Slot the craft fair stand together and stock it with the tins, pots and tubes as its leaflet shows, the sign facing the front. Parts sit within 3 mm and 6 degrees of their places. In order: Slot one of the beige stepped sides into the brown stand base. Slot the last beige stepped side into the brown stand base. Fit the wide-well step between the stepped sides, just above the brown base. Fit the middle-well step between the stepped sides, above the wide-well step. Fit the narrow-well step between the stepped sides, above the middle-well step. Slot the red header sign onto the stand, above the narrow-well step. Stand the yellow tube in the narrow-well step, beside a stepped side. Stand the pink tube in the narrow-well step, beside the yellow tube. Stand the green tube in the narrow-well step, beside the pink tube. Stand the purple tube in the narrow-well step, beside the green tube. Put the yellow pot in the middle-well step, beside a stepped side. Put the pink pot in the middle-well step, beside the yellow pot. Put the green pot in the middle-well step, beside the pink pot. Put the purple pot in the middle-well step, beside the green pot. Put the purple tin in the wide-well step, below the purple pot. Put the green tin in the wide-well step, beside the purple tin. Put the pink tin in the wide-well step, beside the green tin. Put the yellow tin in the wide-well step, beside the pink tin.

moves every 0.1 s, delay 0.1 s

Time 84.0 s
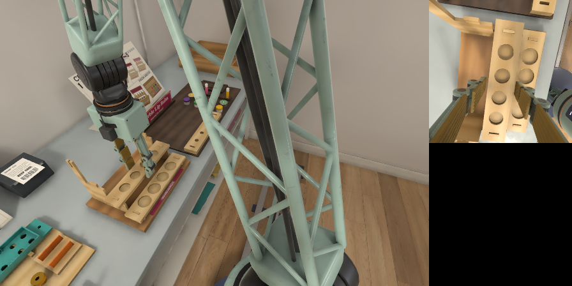C544 R439636362500600500593500462067e487453317 E462544

R500490500
R506483504
R517479512
R530481522
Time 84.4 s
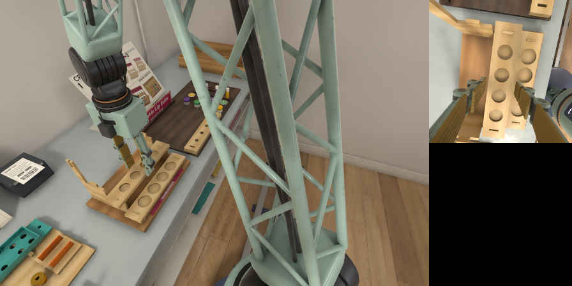C544 R440632362500600500593500462067e490452315 E462544

R539487530
R543494536
R543499539
R542501541
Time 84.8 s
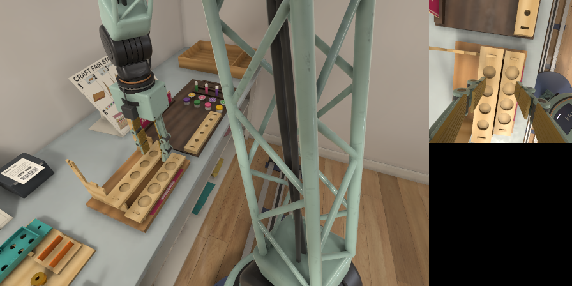C544 R454626373499600499593501462067e500449316 E462544

R540503542
R538505544
R535507546
R533508548502500498503
